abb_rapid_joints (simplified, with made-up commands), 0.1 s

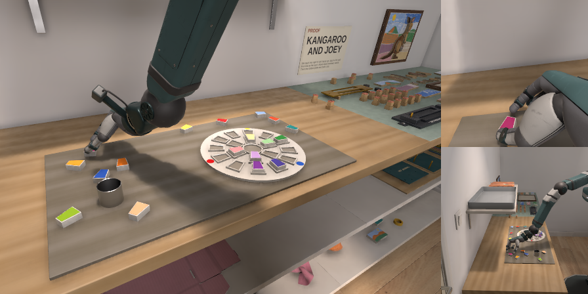R joints -23 96 55 -30 60, 723 318 32, 28 68 -67, 93 -36 2, 17, tips 16 24 124, 15 70 125, 7 43 66. Torso joints 859. Base. Camera 134 352 318, 74 -46 -48, -51 -86 4
MoveAbsJ [-22.7,95.8,55.5,-29.8,60.2], v10, fine, tool0;
g_MoveTo 17.4;
Set_thumb [15.5,24.2,124.4];
Set_index [15.3,69.7,125.5];
Set_middle [6.6,43.4,66.5];
Set_torso [859.5];
Set_base [0.0,0.0,0.0];

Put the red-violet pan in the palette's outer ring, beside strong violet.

MoveAbsJ [-22.8,92.2,57.6,-24.3,54.4], v300, fine, tool0;
g_MoveTo 17.0;
Set_thumb [15.7,24.2,124.3];
Set_index [15.3,69.6,125.4];
Set_middle [6.6,43.4,70.5];
Set_base [-0.2,0.0,0.0];
